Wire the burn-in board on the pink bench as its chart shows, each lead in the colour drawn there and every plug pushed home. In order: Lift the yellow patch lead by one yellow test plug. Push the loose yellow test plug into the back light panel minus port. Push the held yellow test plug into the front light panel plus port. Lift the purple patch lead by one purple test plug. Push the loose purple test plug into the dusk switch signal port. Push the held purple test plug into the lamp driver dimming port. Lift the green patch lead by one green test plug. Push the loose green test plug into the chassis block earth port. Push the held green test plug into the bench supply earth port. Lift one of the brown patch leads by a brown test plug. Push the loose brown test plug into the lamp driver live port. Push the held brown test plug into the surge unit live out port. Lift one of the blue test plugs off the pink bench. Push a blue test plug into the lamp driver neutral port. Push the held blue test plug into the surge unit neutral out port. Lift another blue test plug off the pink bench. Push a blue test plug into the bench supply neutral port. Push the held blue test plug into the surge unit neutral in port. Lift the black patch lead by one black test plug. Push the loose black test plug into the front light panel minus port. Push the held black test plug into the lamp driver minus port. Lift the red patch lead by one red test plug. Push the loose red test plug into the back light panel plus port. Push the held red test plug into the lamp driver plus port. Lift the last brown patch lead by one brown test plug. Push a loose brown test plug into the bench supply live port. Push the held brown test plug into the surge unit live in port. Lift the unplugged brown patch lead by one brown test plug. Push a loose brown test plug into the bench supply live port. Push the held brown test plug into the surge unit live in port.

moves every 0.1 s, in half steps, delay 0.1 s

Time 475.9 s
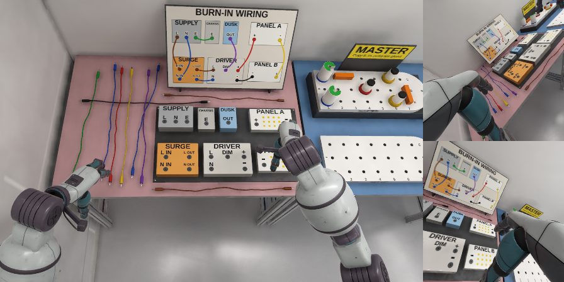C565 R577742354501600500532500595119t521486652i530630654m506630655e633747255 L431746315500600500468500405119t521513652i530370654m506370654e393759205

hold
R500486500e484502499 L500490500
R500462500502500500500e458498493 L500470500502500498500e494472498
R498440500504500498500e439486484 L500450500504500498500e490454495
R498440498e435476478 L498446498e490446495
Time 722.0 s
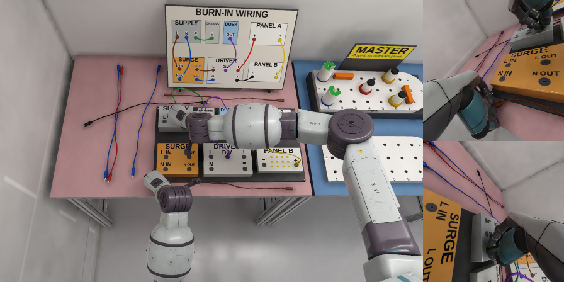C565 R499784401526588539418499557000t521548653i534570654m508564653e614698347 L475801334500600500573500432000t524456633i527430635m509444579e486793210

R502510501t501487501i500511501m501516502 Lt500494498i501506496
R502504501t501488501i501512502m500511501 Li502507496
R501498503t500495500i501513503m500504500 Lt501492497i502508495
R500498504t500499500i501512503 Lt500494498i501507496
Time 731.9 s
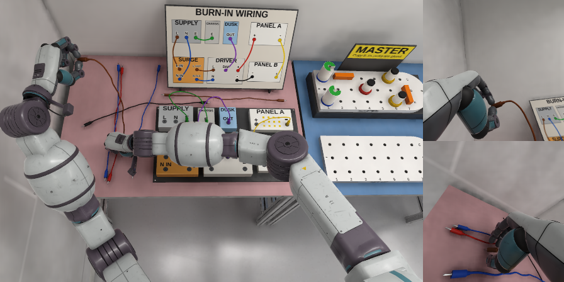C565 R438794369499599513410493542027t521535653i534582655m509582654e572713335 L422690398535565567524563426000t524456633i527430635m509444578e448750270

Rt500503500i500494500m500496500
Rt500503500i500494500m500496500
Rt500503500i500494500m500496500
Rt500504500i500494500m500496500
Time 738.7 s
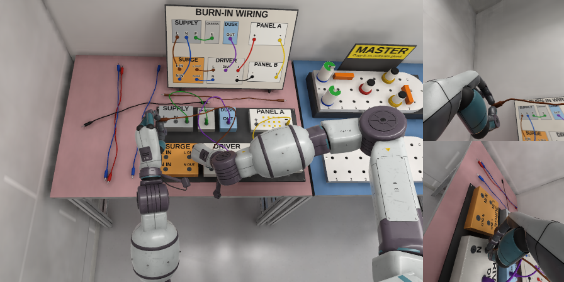C565 R523783363533586539413511549000t521546653i533562654m509570654e634692346 L478723369513540591540581458000t525456633i527430635m509444578e484792216

Rt498507498i500500499m500495498
R499510502t499513495i499496498m500492496e495498502
R499520502t500521492i498492497m499488494
R500526500t500523491i498492497m499487494
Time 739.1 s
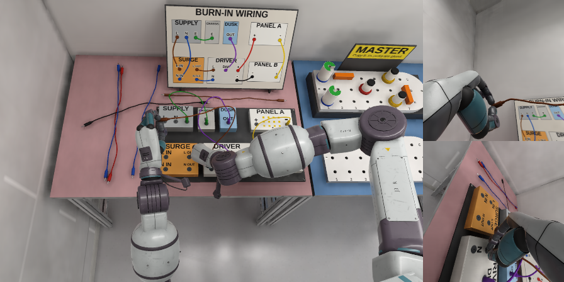C565 R523784363533586539413511549000t521546653i533562653m509570654e634692346 L478723369513540591540581458000t525456633i527430635m509444578e484792216

R502526501
R501524503t501523491
R503524503t504523491m499489495 L499502502
hold
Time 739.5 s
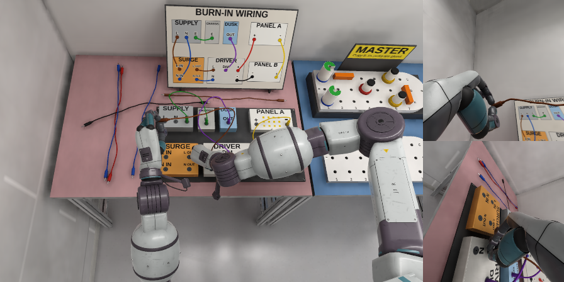C565 R522786363533586539414510549000t520546653i532559652m509570654e633693346 L478723368513540591540581458000t525456633i527430635m509444578e484792216

R504522501t503519493i499496498m499491496
R504520501t501507498i500499499m500497499
R506516502t500499500i500501500m501500500
R505510504m501501500
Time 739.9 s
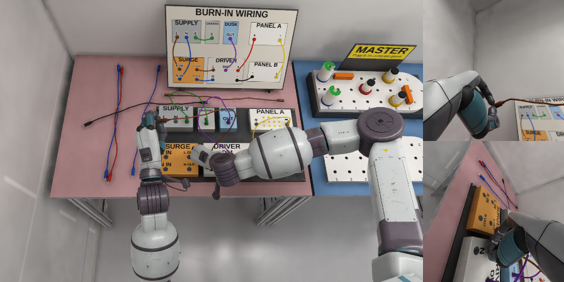C565 R522786363533586539414511549000t520545653i532557651m508570654e633693346 L478723368513540591540581458000t525456633i527430635m509444578e484792216

R506506502i501504502
R506502502t500501500m500501500
R503500503t500498500i501506502m500502500
R503498503t501494500i501511502m500507500
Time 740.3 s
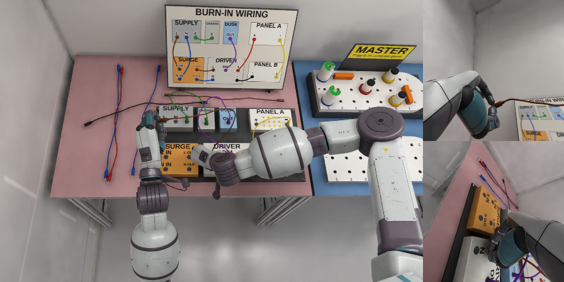C565 R523786363533586539413511549002t520543653i532558652m509572654e634693346 L477723368513540591540581458000t525456633i527430635m509444578e484792216

R501496503t501491500i502523502m500511499
Rt501494500i502524502m500508500
Ri501521501m500502500
Ri500515501m500498501
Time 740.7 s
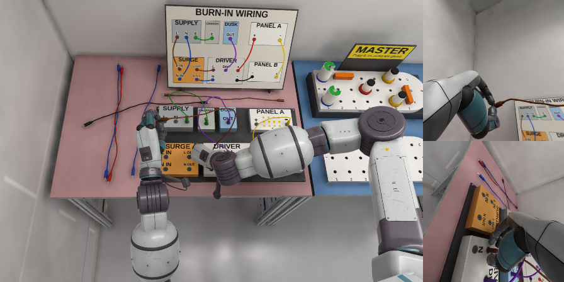C565 R523785363533586539413511549025t521536653i533579653m509582654e634693346 L478723369513540591540581458000t525456633i527430635m509444578e484792216

hold
Ri500505501
R503504503500500504500i501502502
R506502507502500511500i501501502
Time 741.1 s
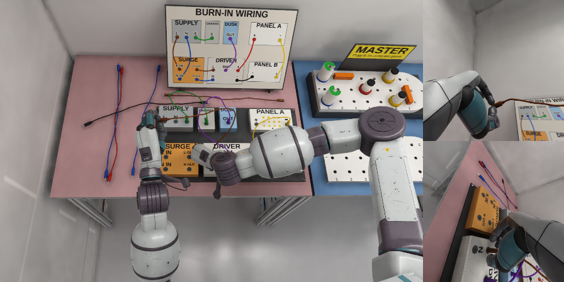C565 R523785363533586539413511549028t521535653i533587653m509580655e634693346 L478723368513540591540581458000t525456633i527430635m509444578e484792216

R510502508503500516500i501500502
R509500505503500516500i501499501e536510490
R507500505502500511500i501498501
Ri500496500
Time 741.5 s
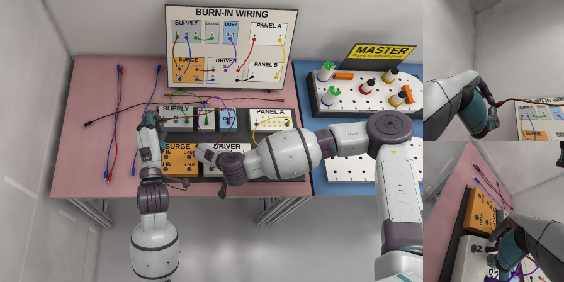C565 R524784364524588541413501549027t521535653i534586655m509580655e640695344 L478723369514540591540581458000t525456633i527430635m509444578e484792216

Ri500495499
Ri499495499m500498500
Rt500504500i500493499m500495500
Ri500494500m500494500
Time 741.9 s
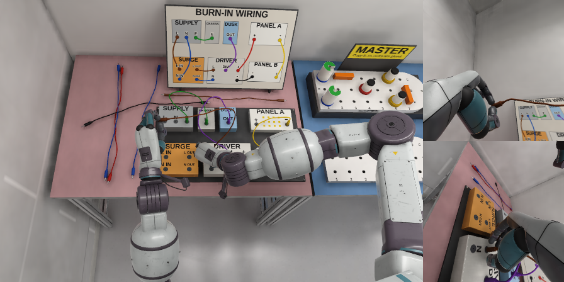C565 R524784364523588541413500549024t521535653i534580655m509579655e642695344 L477723369513540591540581458000t525456633i527430635m509444578e484792216

Rt500504500i500495500m500494500
Rt500504500i500495500m500494500
Rt500504500i500494500m500494500
Rt500504500i500495500m500494500
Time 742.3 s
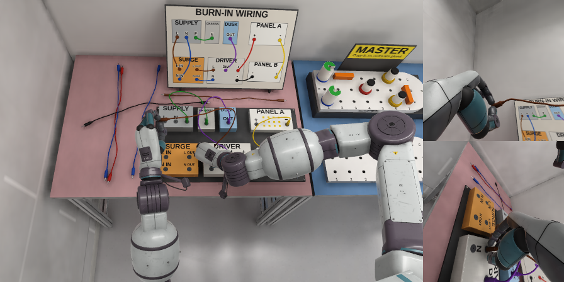C565 R524784364523588541413500549011t521541653i534573655m509571655e642695344 L478723369513540591540581458000t525456633i527430635m509444578e484792216

Rt500504500m500494500
Rt500504500i499500499
Rt500503499i499496499m500498499
Rt501511496i498492497m499495496
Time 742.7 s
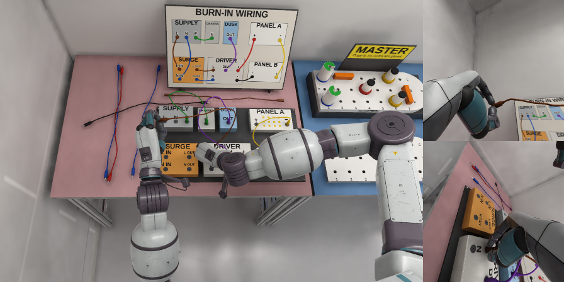C565 R524784364523588541413500549004t521544653i534571655m509565655e642695344 L478723369513540591540581458000t525456633i527430635m509444578e484792216

Rt502516494i498489496m499493495
Rm499494497
Ri498489496
hold
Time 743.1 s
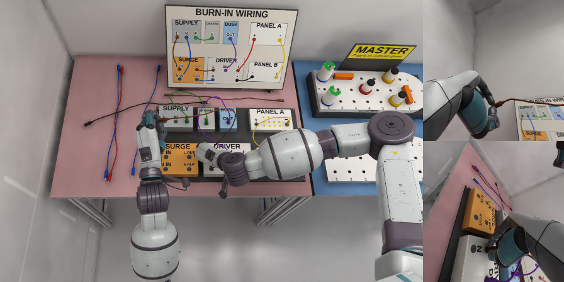C565 R524785364523588541413500549000t522546652i534570655m508562653e642695344 L477723369513540591540581458000t525456633i527430635m509444578e484792216

Rm500497499
Rt501514495
hold
R500506500
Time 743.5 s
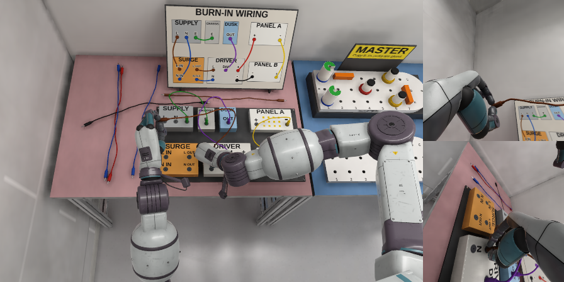C565 R524785364523588541413500549000t522547652i534570655m508562653e642695344 L477723369513540591540581458000t525456633i527430635m509444578e484792216

R500514500
R500520500t502515495i497488496
R502526501t503518494i497487496m500496498
R502526501t504520492i497487495m500495497
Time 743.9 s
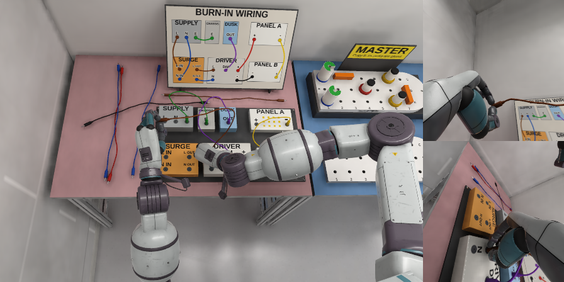C565 R524785364522588541413499549000t520546652i533569654m508561653e642696344 L478723368513540591540581458000t525456633i527430635m509444578e484791216

Rt504522492m499493496
hold
Rt504518494i499491497m499495497
R504522501t502507498i500497499m500499499
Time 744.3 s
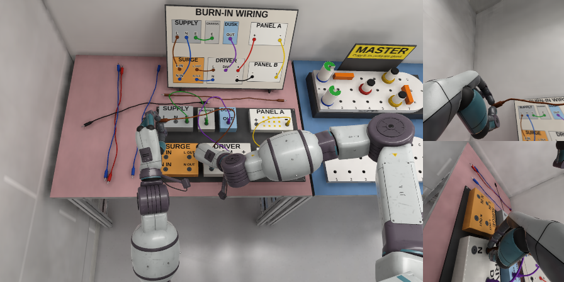C565 R523785364522588541413498549000t519546652i533568654m508560652e642697343 L478723368513540591540581458000t525456633i527430635m509444578e484791216

R504518501t501500500i500501500m501501500
R504516501t501499500
R504512501i500502501m501502501
R504508501t501500500i500502501m500503501
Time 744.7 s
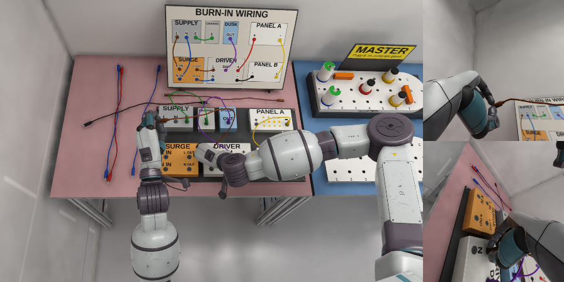C565 R523785364522588541413499549001t519543653i532568653m508560652e642697344 L478723368513540591540581458000t525456633i527430635m509444578e484792216

R504504500t500499500i500504501m500505501
R504502501t501494500i500509501m500512501
R503500503t502490500i501512500m500517501
R501500503t502493500i501514500m500518500
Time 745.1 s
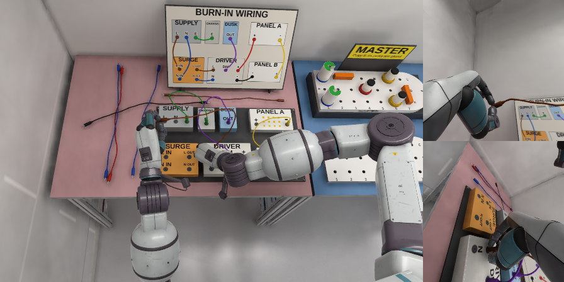C565 R524785364522588541413499549011t520539653i532573654m508569653e642697344 L478723368513540591540581458000t525456633i527430635m509444578e484792216

Rt501497500i501511500m501510501
Rt500501500i501502500m501502501
Rt500501501i500497501
Ri500496501
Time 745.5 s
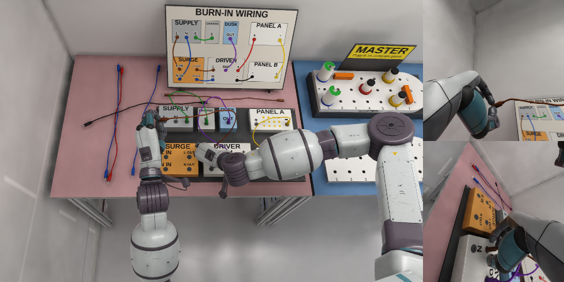C565 R524785364523588541413500549027t521535653i534584654m509581654e642696344 L477723369513540591540581458000t525456633i527430635m509444578e484792216

Ri500497500
hold
R501504498i500498500
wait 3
R503498503486500510500t500504500i500496500m500498501e520490497
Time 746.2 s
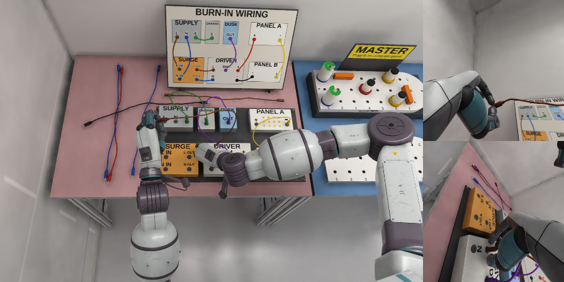C565 R524785364523588541413499549025t521535654i534580655m509580654e642696344 L478723369513540591540581458000t525456633i527430635m509444578e484791216

R505492508472500519500t501504499i500497499m500499500
R510484514459498530500t501510498i500495499m499496499
R510482512455498535500t501515496i499493498m499493497
R510482512458498533500t500499500i500500501m500499500e561482480
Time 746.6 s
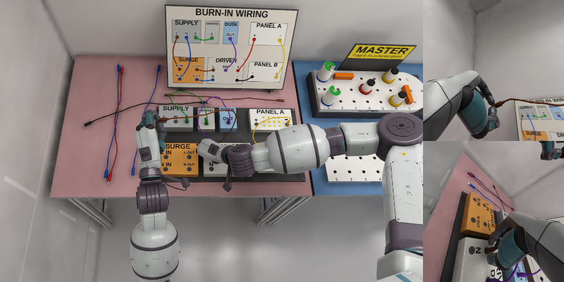C565 R524784365512596526413498549017t522540653i534576654m509579654e650694342 L477723369514540591540581458000t525456633i527430635m509444578e484792216

R507486511467498526500t500496501i500502501e542480486
R502490507481498516500t500503499i500498499m500499500
R499498502t501515495i499492497m500493497
Rt500497501i500499500m500500501
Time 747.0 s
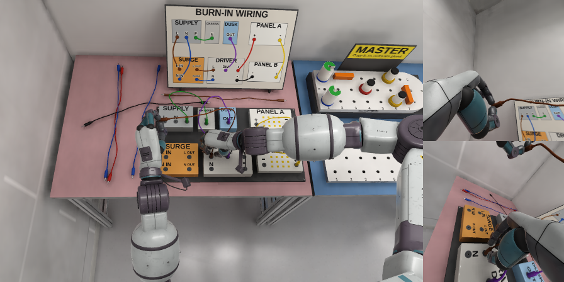C565 R525781366494600505413493549012t522543652i533574654m509576654e659691339 L478723369513540591540581458000t525456633i527430635m509444578e484791216

Ri501500502m500500502
Ri501505502m500499502
Ri500503500m500496500
Rm500495500
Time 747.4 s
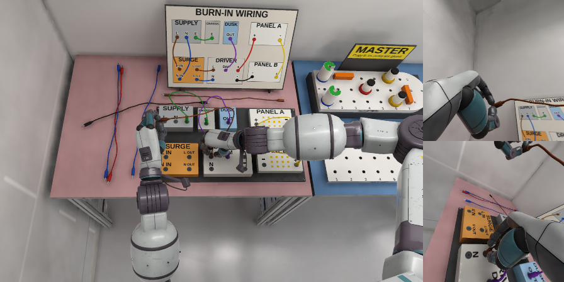C565 R525781366494600504413493549012t522541653i534573655m509573655e659691339 L478723369513540591540581458000t525456633i527430635m509444578e484791216

Rm500495500
Rm500495500
Rm500495500
Rm500495500
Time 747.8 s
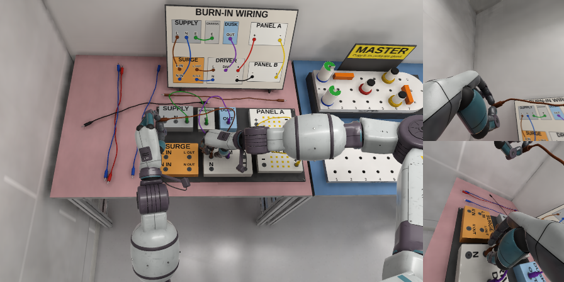C565 R525781366494600504413493549010t522541653i533575654m509567654e659691339 L478723369513540591540581458000t525456633i527430635m509444578e484791216

Rm500495500
Rt500507498i500497499m500498498
Rt501515496i499493498m499495497
Rt500502501i500498501m500499501
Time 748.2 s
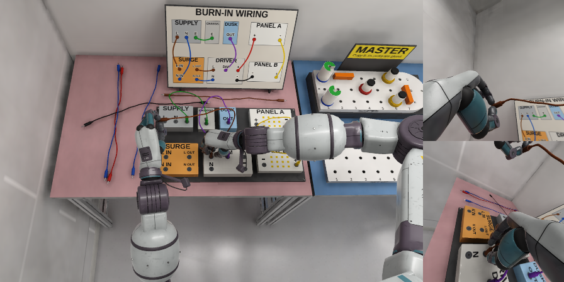C565 R525781366494600504413493549006t522542653i533575654m509561654e659691339 L478723369513540591540581458000t525456633i527430635m509444578e484791216

Rt499494502i500499501
Rt500499500i500501500m501500500
Rt500506498i500497499m500497498
Rt501509498
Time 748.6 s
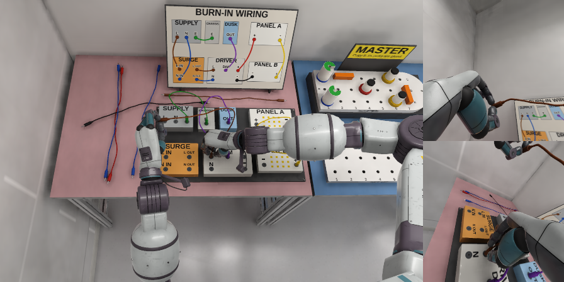C565 R525781366494600504413493549002t521544653i533572654m509560655e659691339 L478723369513540591540581458000t525456633i527430635m509444578e484791216

Rt500506499
Rt500504499i500499500
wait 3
R500502500
R500504500
hold
R500506500
R500510500
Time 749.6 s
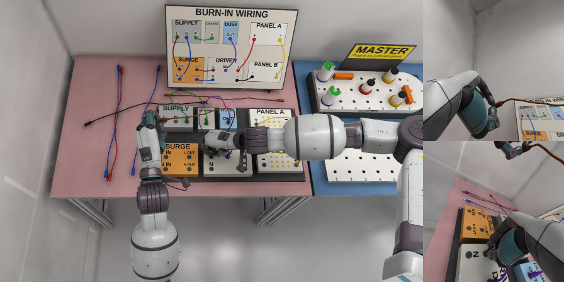C565 R525781366494600504413493549000t522547652i533570654m509560654e659691339 L478723368513540591540581458000t525456633i527430635m509444578e484791216

R500514500
R499518502
R499518502
R499514502t501506499
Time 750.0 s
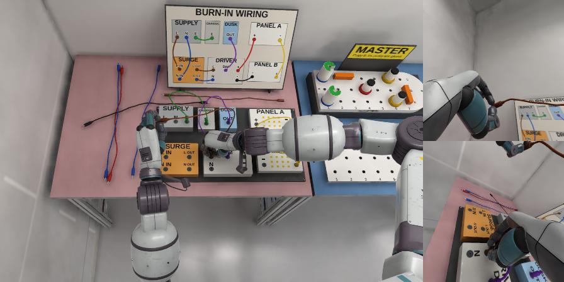C565 R525783366494600504413493549000t521546652i534572655m509560654e659692339 L478723368513540591540581458000t525456633i527430635m509444578e484791216

R500514500i499497499m499497499
R500514500t501508498i499496499
R498512499t501509497m499496498
Rt502510497i499495498
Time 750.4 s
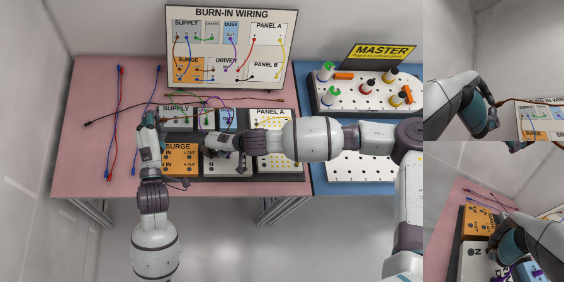C565 R525785366494600504413493549000t521547653i534572655m509559654e658694338 L478723368513540591540581458000t525456633i527430635m509444578e484791216

hold
R500502500t501505498i499498499m500502499
R500498500t501495500i500504500m500508499
R498496499t501489501i500508500m501523504
R497494501t501488501i500508500m501517501
